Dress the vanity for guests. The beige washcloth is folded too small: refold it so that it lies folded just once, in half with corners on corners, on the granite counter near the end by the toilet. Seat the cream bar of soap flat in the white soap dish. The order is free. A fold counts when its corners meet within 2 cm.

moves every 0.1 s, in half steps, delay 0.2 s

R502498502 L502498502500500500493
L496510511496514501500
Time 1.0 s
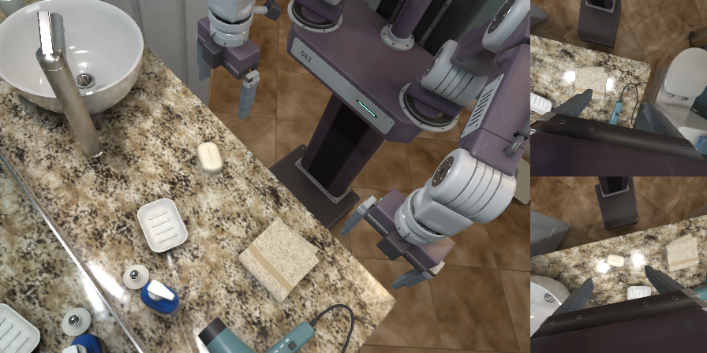C560 R503644374500600500568500427110e537562426 L572647295500600500568500427110e601566350

L486526524491534505490
L480538535489548504500
L479542537487552504492
L479542537483554505500
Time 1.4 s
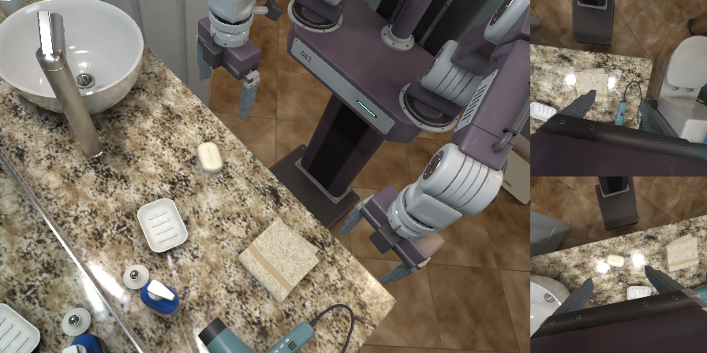C560 R503644374500600500568500427110e537562426 L569652299498600496552497415095e602563354

L478542537478554508493
L478540537478554508500
L479540537483554503492
L478542537486552500500
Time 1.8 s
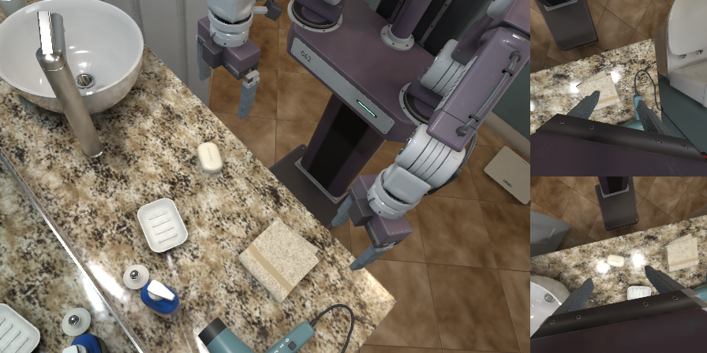C560 R503644374500600500568500427110e537562426 L565662306489598484516486402080e602560361

R500500502 L478542537486552500493
L478542537484552499500
L478542537484552499492
L477542539484552497500
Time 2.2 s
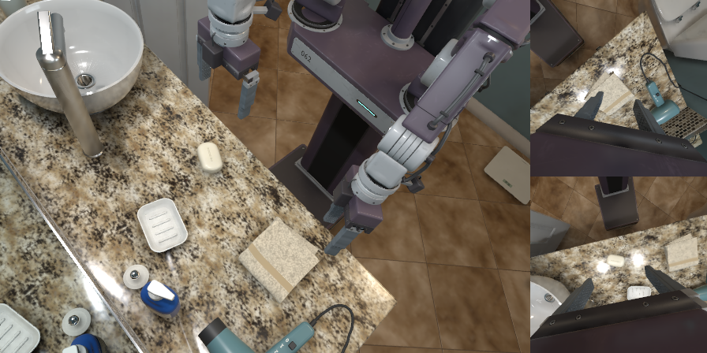C560 R502644374500600500568500427110e537562426 L560671313483596479479475405065e600560362

L477542539484552497493
L475542538484552497500
L475542540484552499500
L482530533488538500500
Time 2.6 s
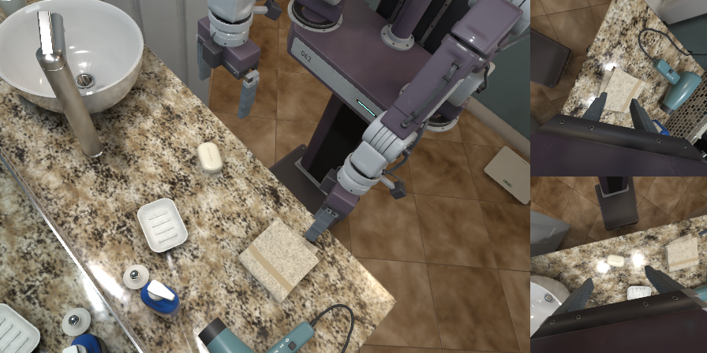C560 R503644374500600500568500427110e537562426 L555680321476594475445466423050e595562362

L493514519494518499500
hold
hold
hold
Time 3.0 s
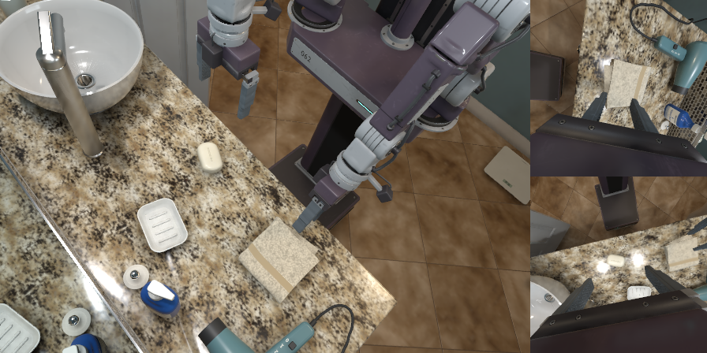C560 R503644374500600500568500427110e537562426 L553684324472593475433463436050e592564361

hold
hold
L499498504
hold
hold
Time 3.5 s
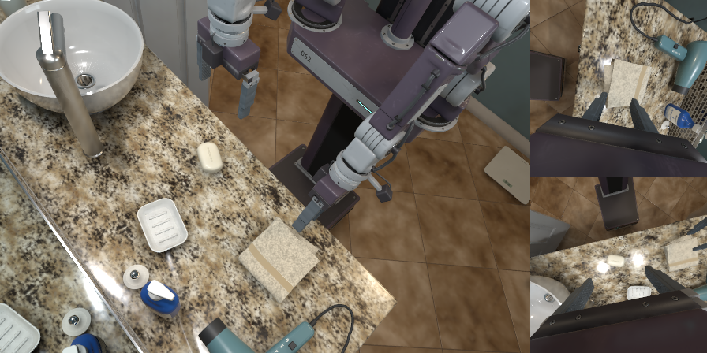C560 R503644374500600500568500427110e537562426 L552684325472593475433463436050e592564361

L502498502
R502504502 L502504502
R502518502e500518500 L502518502e498518500
R500534502e500536500 L502534502e500536500
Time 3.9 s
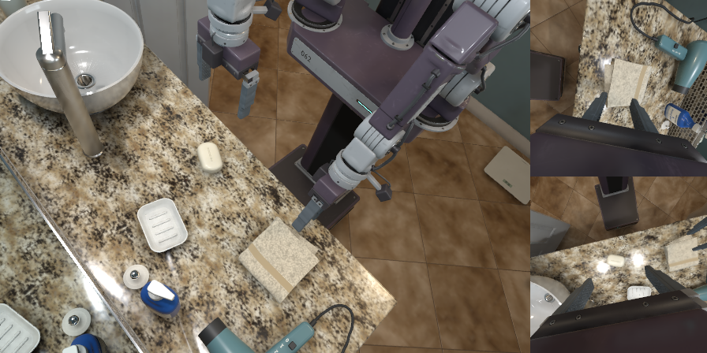C560 R503644374500600500568500427110e537562426 L552684325473593475433463436050e592564361

R500544500e500546500 L502544500e500546500
R502542500e500544500 L500542500e500544500
R502532502e502538502 L502532502e503536505
R502514502
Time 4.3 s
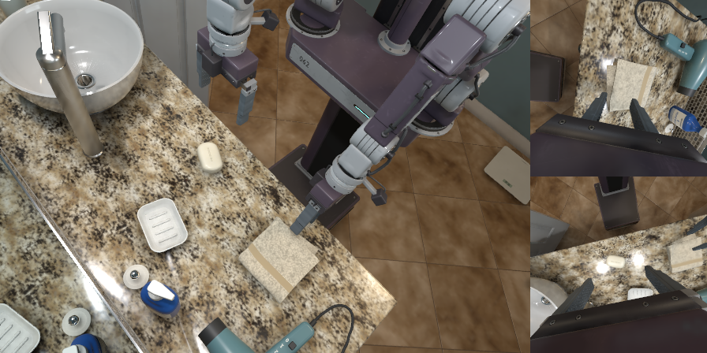C560 R502651374500600500568500427110e537570426 L552692325473593475433463436050e591572361

hold
hold
hold
L500500500
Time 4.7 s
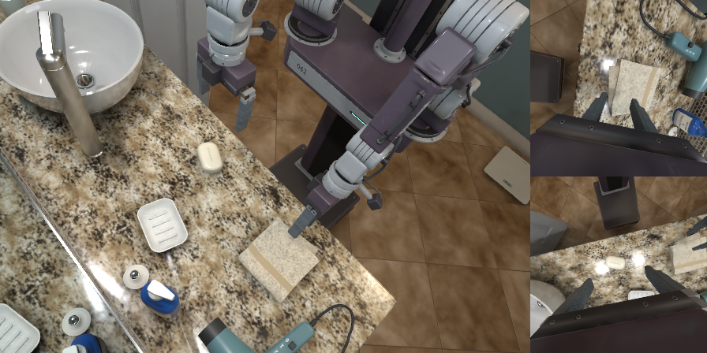C560 R503654374500600500568500427110e537572426 L553695325473593475433463436050e592574361

hold
L500506500
L500520500
L498532498
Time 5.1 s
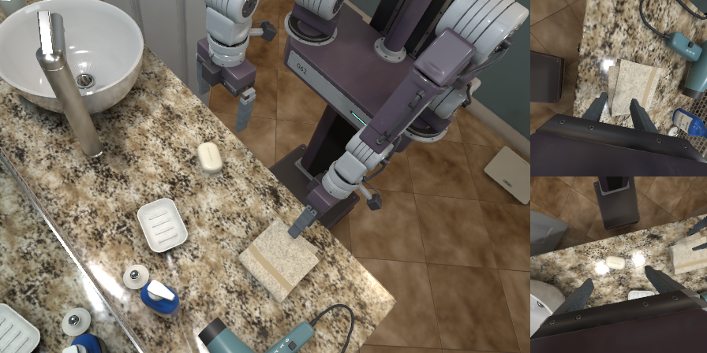C560 R502655374500600500568500427110e537573426 L552695325473593475433463436050e591575361

L496536497
L496534497
L498534498
L495526495
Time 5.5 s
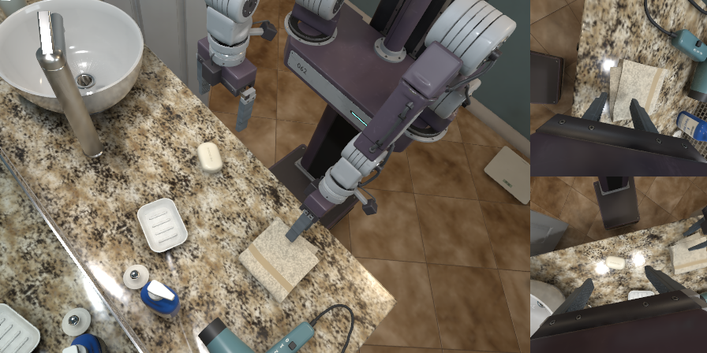C560 R502655374500600500568500427110e537573426 L552702324473593475433463436050e587580357

L490512488
L484496485
L484486485
L484482487
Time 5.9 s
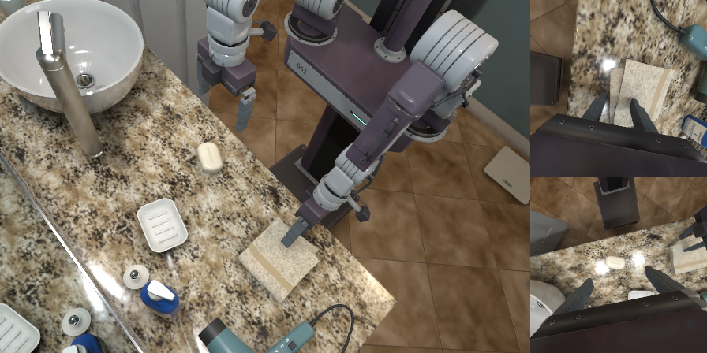C560 R503655374500600500568500427110e537572426 L550706322473593475433463436050e584583354

L486486485
L486490487
L488494488
L493496495500500502485
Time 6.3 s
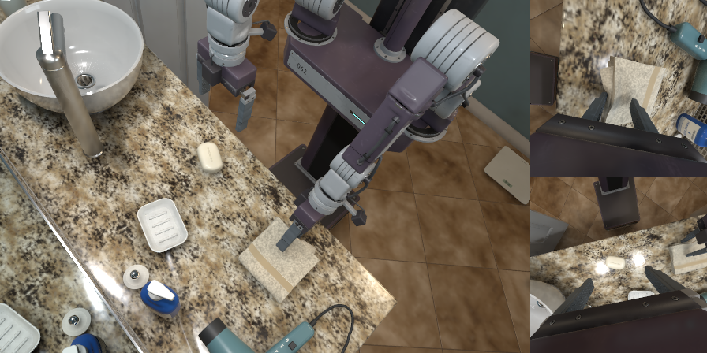C560 R503655374500600500568500427110e537572426 L547704319473593475433463436050e585583354

L503500505
L512504512500500500470
L514506513
L512504512500500500490
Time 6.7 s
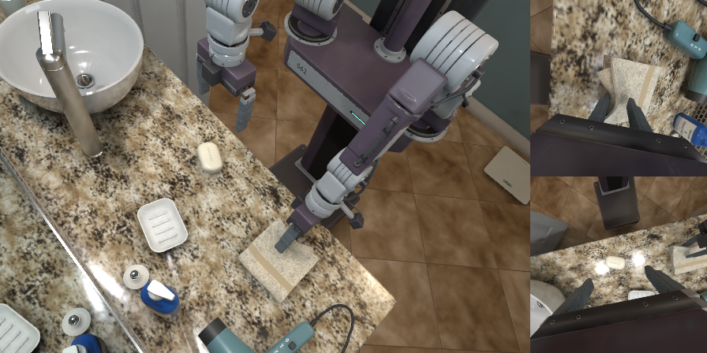C560 R502655374500600500568500427110e537572426 L546704318472593475433463436022e585583354

L510504512500500500490
L509502510500500500494
L505502507500500500494
L502500502500500500494
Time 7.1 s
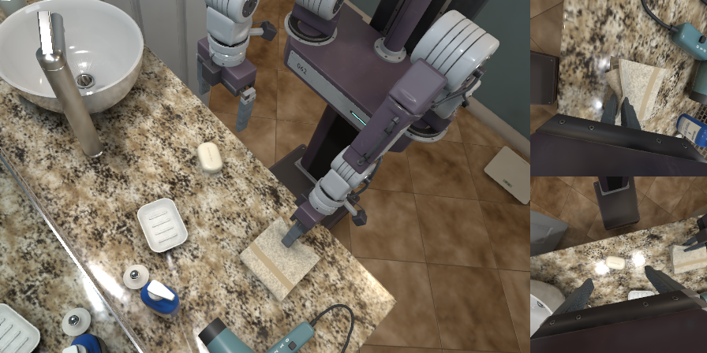C560 R503655374500600500568500427110e537572426 L548705320472593475433463436012e585583354

hold
hold
hold
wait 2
L502504502
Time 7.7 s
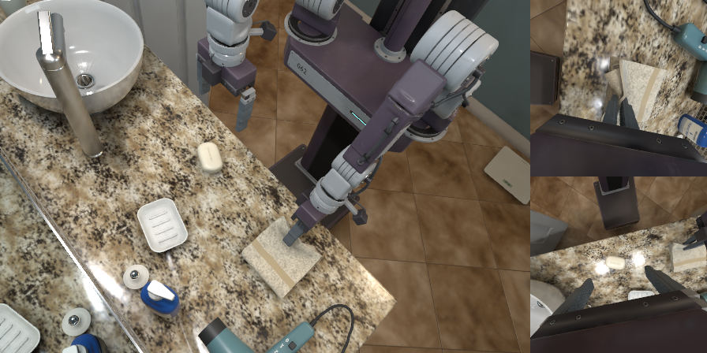C560 R503655374500600500568500427110e537572426 L548705321472593475433463436007e585583354

L504510503
L514508513
L524502524
L531500532
L533500532
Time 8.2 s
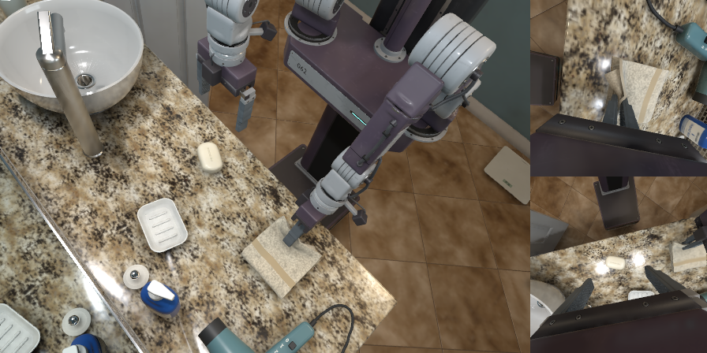C560 R502655374500600500568500427110e537572426 L550707322472593475433463436007e585583354

L533500532
L529496529
L515470517
L500442500
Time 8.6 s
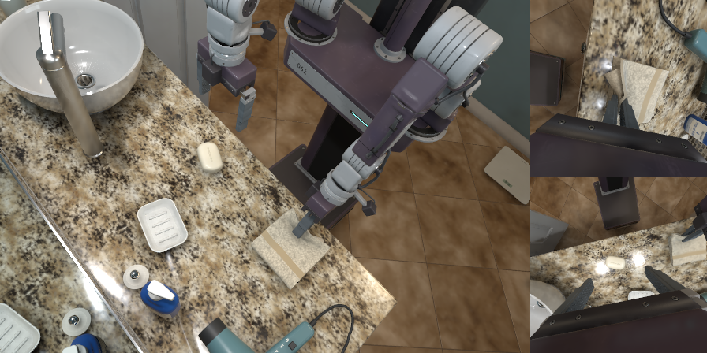C560 R503655374500600500568500427110e537573426 L556706328472593474433462436007e586581356

L490428490
L484428485
L475430478503500496500
L467430468505500495500
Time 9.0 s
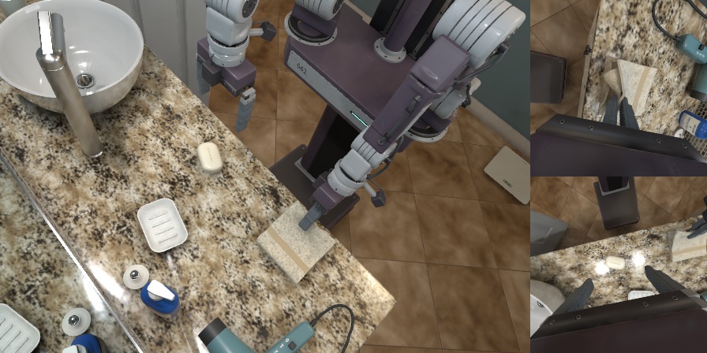C560 R503655374500600500568500427110e537573426 L556695328472593475433462436007e594573363

L460432463505500495500
L460440463505500495500
L474462475
hold
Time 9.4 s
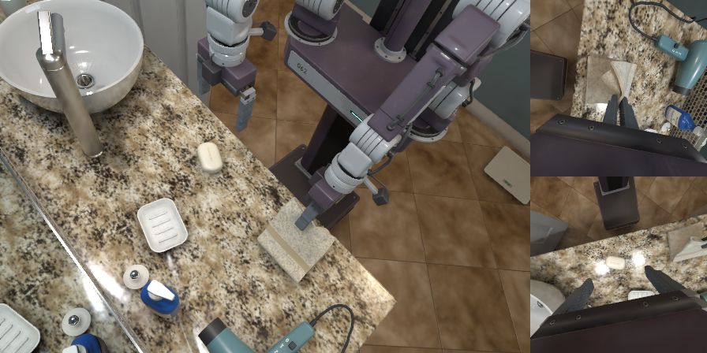C560 R503655374500600500568500427110e537573426 L549681321475594477432467435007e597570366

hold
L502498502
hold
hold
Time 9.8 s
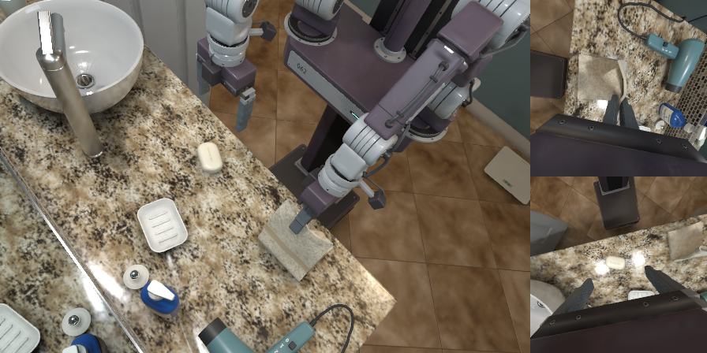C560 R503655374500600500568500427110e537572426 L546678319477595478432468434007e597570366

hold
L502498502
hold
L498498500
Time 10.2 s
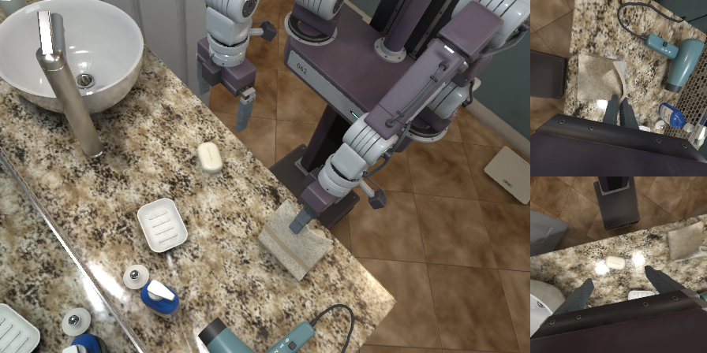C560 R503655374500600500568500427110e537573426 L546678319476595478432468434007e597570366

L479500480503500494500
L456502458508500491500
L446516448507500493500
L448530451
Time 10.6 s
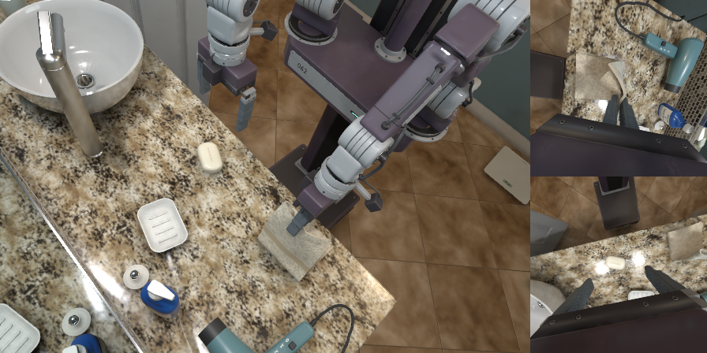C560 R503654374500600500568500427110e537573426 L542678314480596481431472434007e593574362

L453546455500500500500
L456554458
L460558461
L463556465
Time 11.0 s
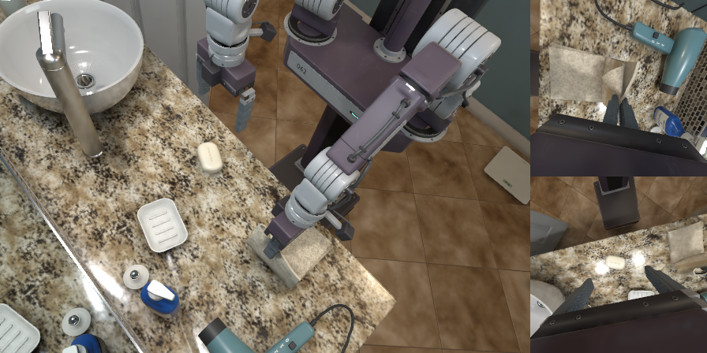C560 R503655374500600500568500427110e537572426 L532687304482597483430475433007e583585352

L467552470
L470548473
L474546475
L475544478
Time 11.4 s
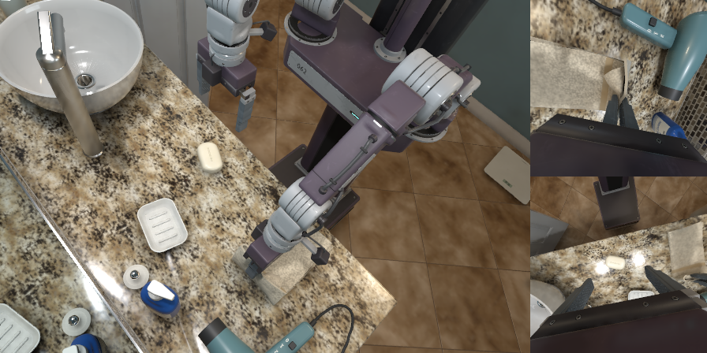C560 R502655374500600500568500427110e537572426 L524698297482597483430475433007e576598346

L484528485
L493510495
hold
hold
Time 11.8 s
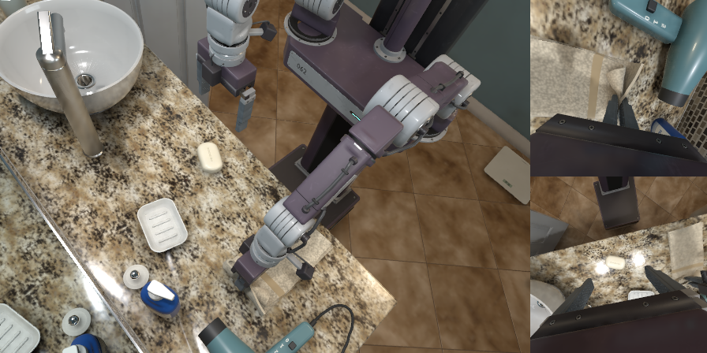C560 R502655374500600500568500427110e537572426 L521705294481597483430474433007e574606343

hold
hold
L498496498500500500523
L495494495500500500537
L490492490
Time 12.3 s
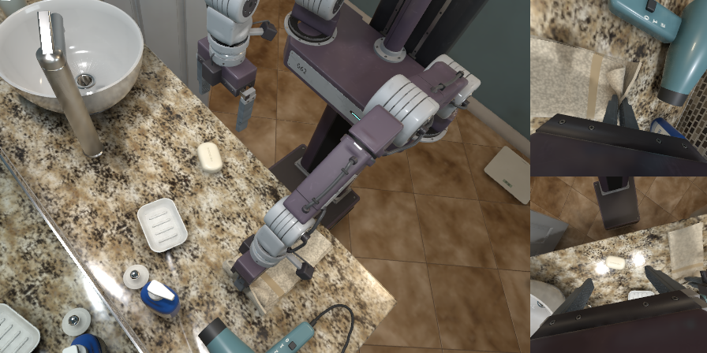C560 R503655374500600500568500427110e537572426 L521705294481597482430474433007e574606343

L488488488
L496468497
L508448514500498500500
L513440531502492502500
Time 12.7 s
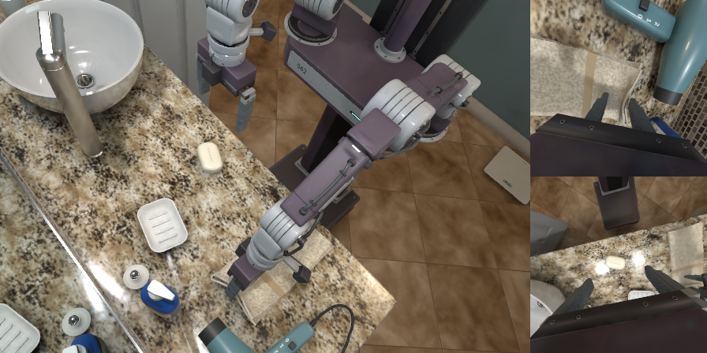C560 R503655374500600500568500427110e537572426 L518703292481597482430474433044e573607343

L515444543504486503500
L517452558505478505500
L517458570507472505500
L516462576509470508500
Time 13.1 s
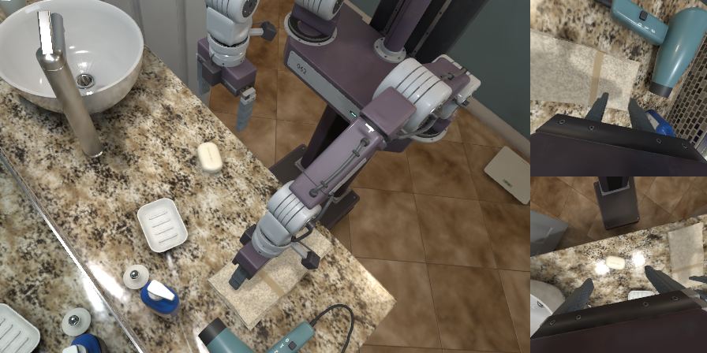C560 R503655374500600500568500427110e537572426 L520693297480596482434474429044e576598347

L514464571509472508500
R502498502 L510476546507482505500
L507490519504492501500
L501500504
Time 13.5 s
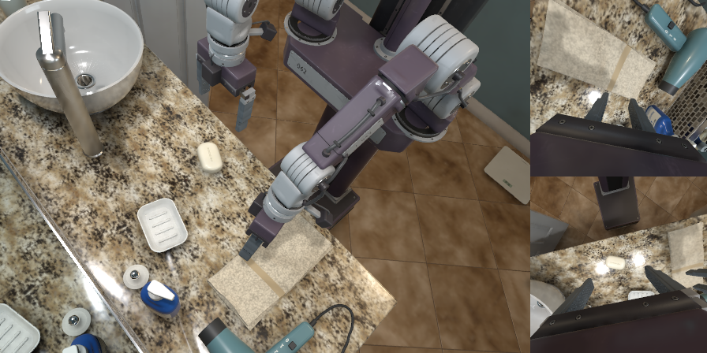C560 R503655374500600500568500427110e537572426 L524684312478596483453474416044e581584357

hold
hold
R484498532 L487504542505486505511
R466498559 L472508582510470512523
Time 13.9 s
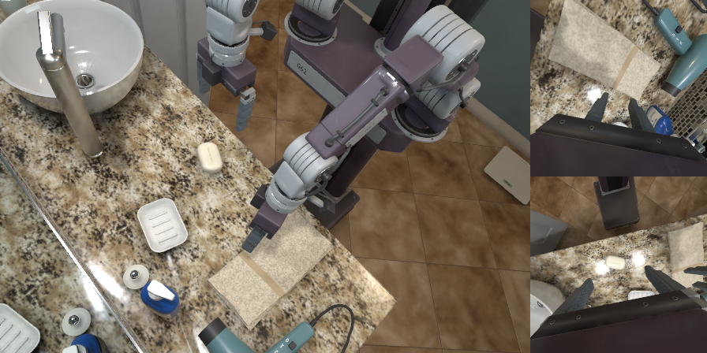C560 R502655374500600500568500427110e537572426 L524684313479596483454475414044e581584357

R455498574 L462510603512462514500
R455498574 L462512603514462513511
R455498572 L463514599514464513500
R456500568 L463514597516464515512
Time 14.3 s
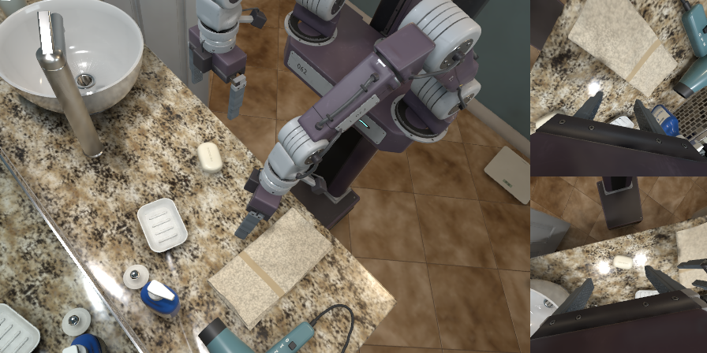C560 R496654385500600500568500427110e536570433 L518686329475596485475478406078e578582365

R458500568 L463512597516464515500
R458498570 L465512600514464515511
R457498572 L464512601514462515500
R457498572 L465514600514464515509
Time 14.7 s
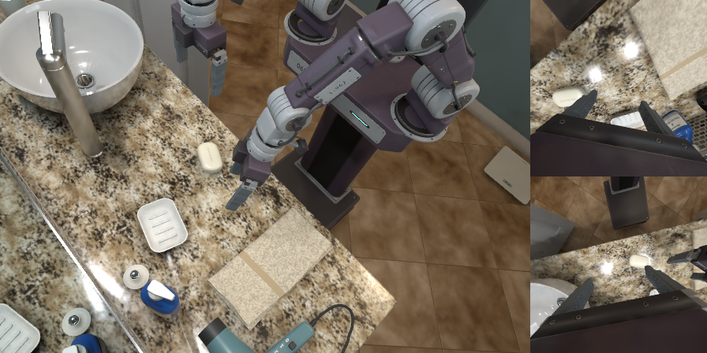C560 R486655399500600499568499427110e534569439 L510689348470594487502487401101e575581374

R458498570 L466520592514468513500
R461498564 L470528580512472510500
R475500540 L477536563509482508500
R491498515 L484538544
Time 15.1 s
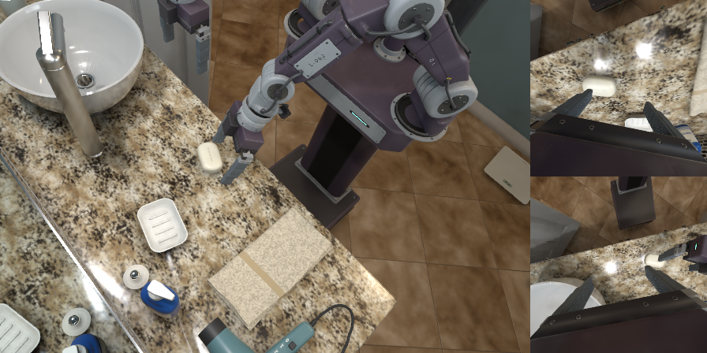C560 R477655414501600499568499427110e530569443 L502693368465593487528497404110e570584383

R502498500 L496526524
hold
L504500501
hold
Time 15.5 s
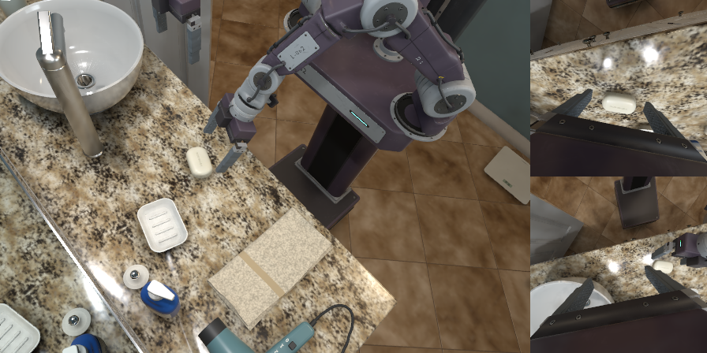C560 R474655417500600500568500427110e530569444 L499699376463592487533500406110e566588386

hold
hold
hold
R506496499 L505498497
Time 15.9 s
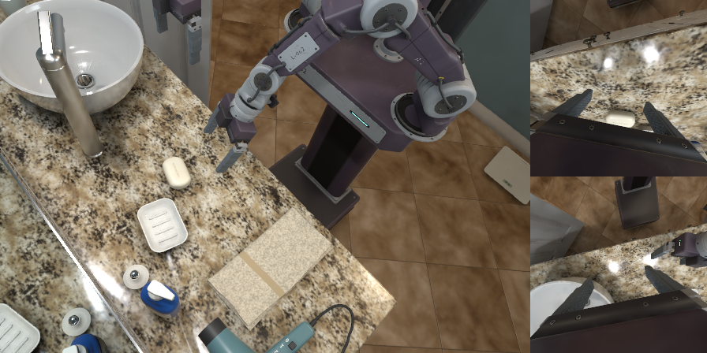C560 R474655417500600500568500427110e530569444 L499699376463592487533500405110e566588386

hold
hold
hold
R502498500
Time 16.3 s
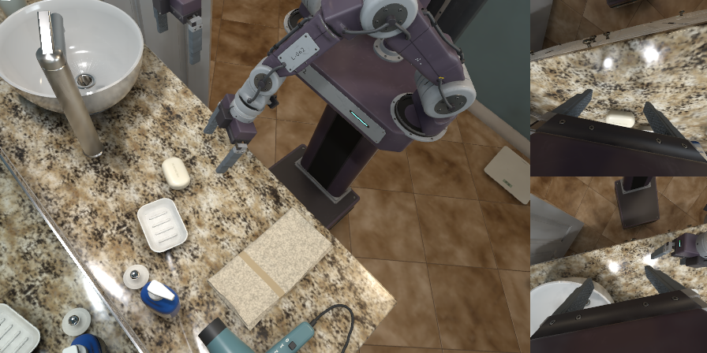C560 R475655417500600500568500427110e530569444 L500699375463592487533500405110e566588386

hold
L488498490500496500500
L460496471500492500500
L438494457500488500500
L429494451500486502500
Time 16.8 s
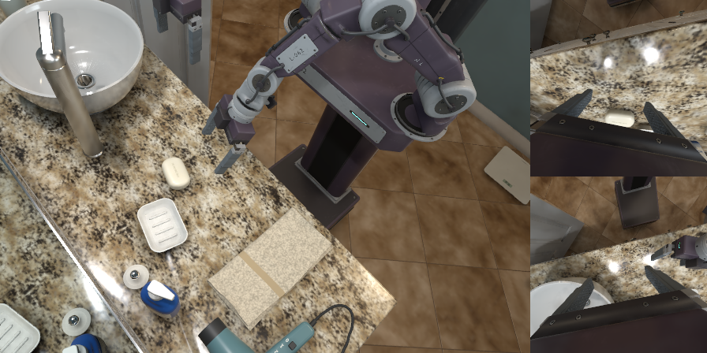C560 R475654417500600500568500427110e530569444 L496699373464592486535500406110e565590385

L433496452500486502500
L442502458500488502500
L456510470
L473522481498496502500
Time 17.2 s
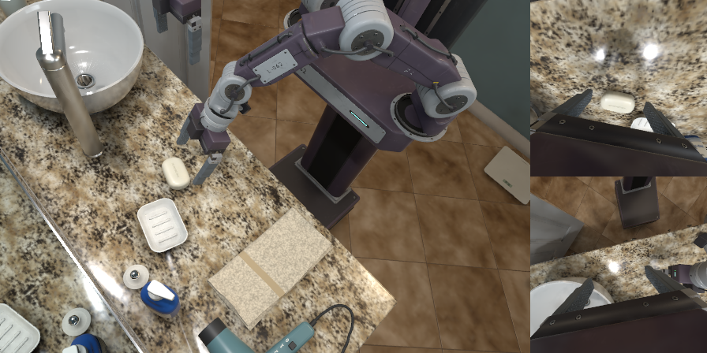C560 R475655417500600500568500427110e530569444 L482699364466592483544500410110e558601381

L484530489
L489534494
L493526495
hold
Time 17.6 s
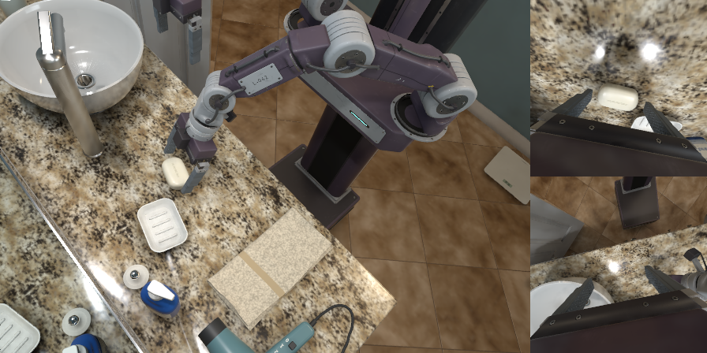C560 R475655417500600500568500427110e530569444 L477704361466592482546499411110e555608380

hold
L502498500
L502498500500500502492
hold
hold
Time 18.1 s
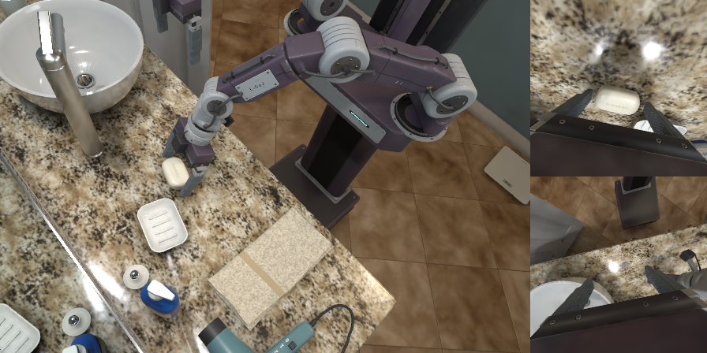C560 R475654417500600500568500427110e530569444 L476707360465592482546499411110e554611380

hold
L502498500500500500469
hold
hold
